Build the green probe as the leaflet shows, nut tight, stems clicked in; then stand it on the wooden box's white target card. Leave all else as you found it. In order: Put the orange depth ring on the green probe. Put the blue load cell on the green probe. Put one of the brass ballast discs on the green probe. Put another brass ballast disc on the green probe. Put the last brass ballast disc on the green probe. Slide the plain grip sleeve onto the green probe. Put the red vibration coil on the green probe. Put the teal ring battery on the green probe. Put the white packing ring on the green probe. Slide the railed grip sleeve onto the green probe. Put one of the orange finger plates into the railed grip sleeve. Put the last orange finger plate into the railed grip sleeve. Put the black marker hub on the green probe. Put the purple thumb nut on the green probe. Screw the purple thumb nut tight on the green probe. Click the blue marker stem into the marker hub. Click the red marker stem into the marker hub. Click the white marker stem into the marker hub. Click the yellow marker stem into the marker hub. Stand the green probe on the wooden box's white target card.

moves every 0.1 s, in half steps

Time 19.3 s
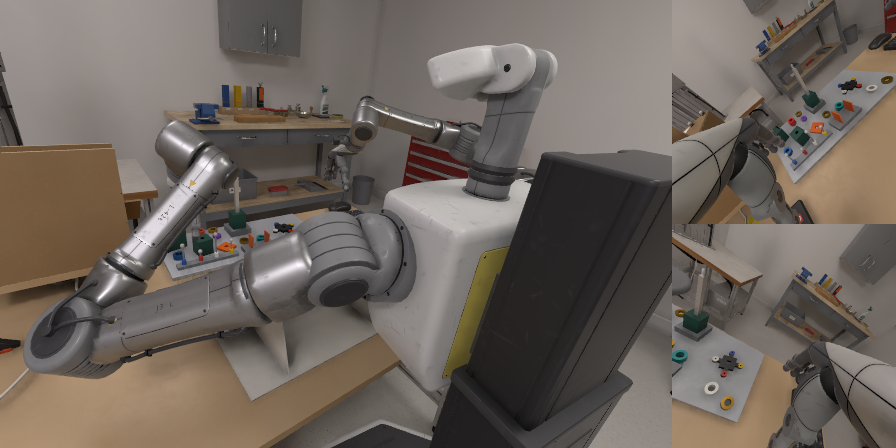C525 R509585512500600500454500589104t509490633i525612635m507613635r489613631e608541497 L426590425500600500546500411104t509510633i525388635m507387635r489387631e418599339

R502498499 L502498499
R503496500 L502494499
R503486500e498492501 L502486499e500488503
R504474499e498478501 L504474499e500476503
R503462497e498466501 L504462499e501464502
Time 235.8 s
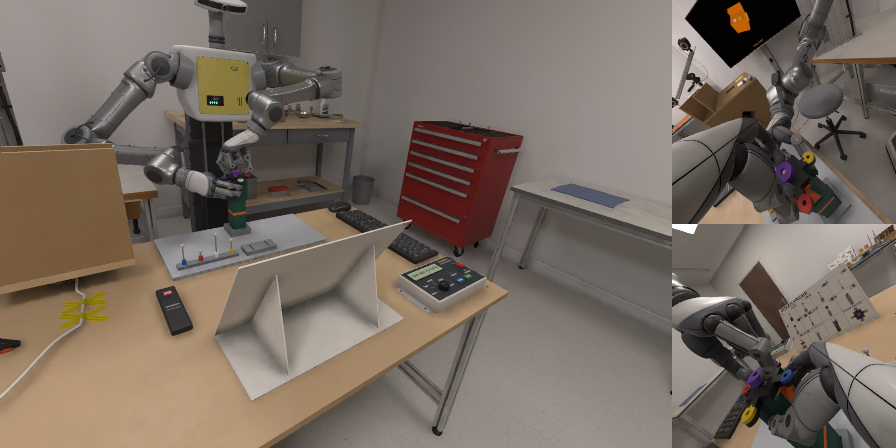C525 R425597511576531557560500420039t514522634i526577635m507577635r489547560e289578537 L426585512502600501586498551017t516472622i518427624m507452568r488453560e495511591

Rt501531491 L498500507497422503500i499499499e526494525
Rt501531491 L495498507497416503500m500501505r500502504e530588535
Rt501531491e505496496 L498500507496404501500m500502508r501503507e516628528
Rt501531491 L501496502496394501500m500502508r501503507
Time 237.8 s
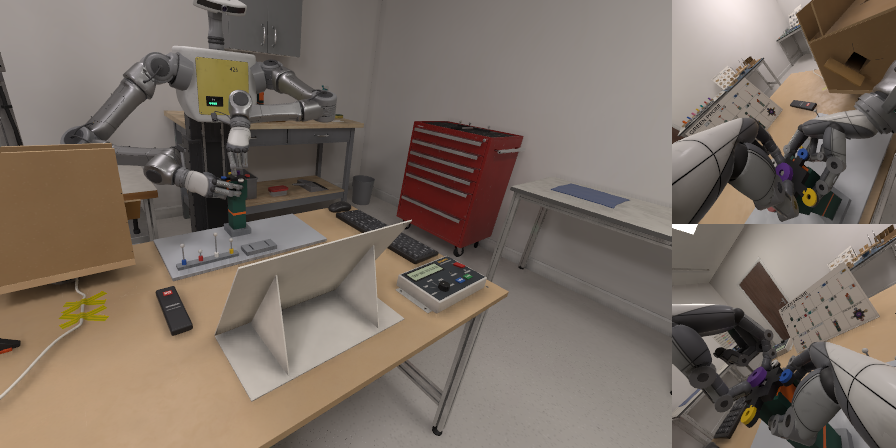C525 R425597511576531557560500420039t514522634i526577636m507578635r489547560e289579537 L426585512501600501490499599011t517469622i518430623m507453578r489456569e492532592

Rt500531491 L503498503500616503500t501491497r500500497e553448539
Rt501531491 L503496503500612503500t500491498m500500497r500500497
Rt501531491 L500496503500600503500t500491498m500500497r500500497e516410500
Rt501531491 L501496502500592503500t500491498m500500497r500500497
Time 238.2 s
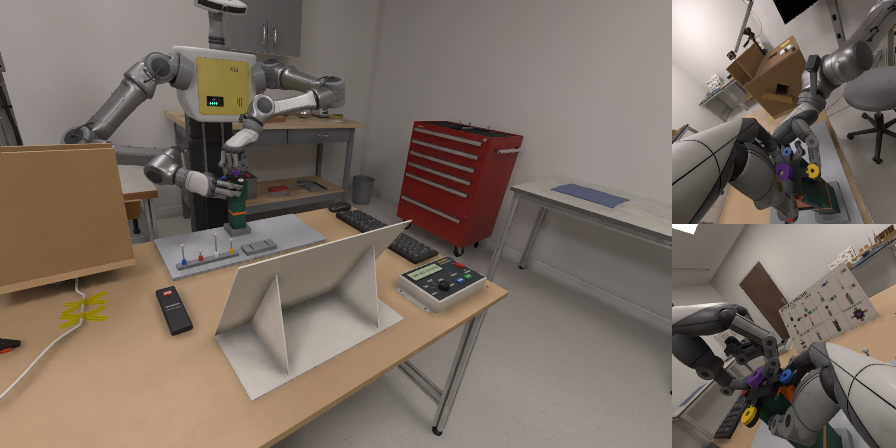C525 R425597511576531557560500420039t514522634i526577636m507578635r489547560e289579537 L426585513502600501560498580011t517468622i518430623m507453574r489456565e499519596

Rt501531491 L503496500500584503500t500492498m500500497r500499497
Rt501531491 L503494500500582503500t500492498m500500497r500499497e478496477
Rt501531491 L501494502500584503500t500492498m500500497r500499497e471560475
Rt501531491 L500496503501596502500t500491498m500500497r500499498
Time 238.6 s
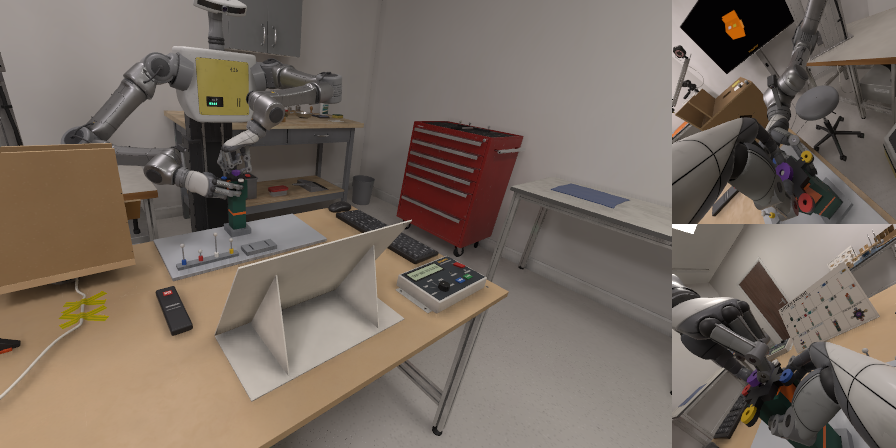C525 R425597511576531557560500420039t514522634i526577636m507578635r489547560e289579537 L426585512501600499595499532011t517468622i518430623m507453570r489455561e496516592

Rt501531491 L500496503501610502500t500491498m500499498
Rt501531491 L497496503503620500500t500492498m500499498r500498499
Rt501531491 L495496504503614500500t500492498m500499499e386504423
Rt501531491 L497496505503574500500t500492498m500499499
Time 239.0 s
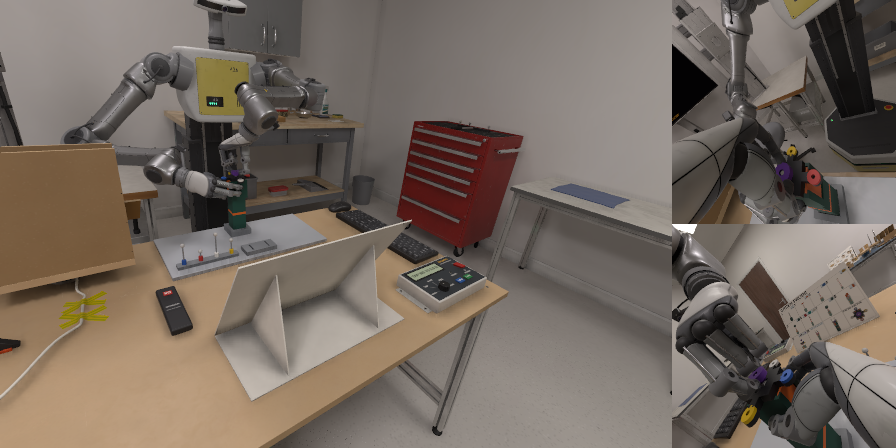C525 R425597511576531557560500420039t514522634i526577636m507578635r489547560e289579537 L426585512500600499590500456011t517468622i518430623m507452568r489453560e479522580

Rt501531491 Lt500492498
Rt501531491 Lt500491498
Rt501531491 L501496504t500494498i500506498
Rt501531491 Lt500497499i500504499m500500501
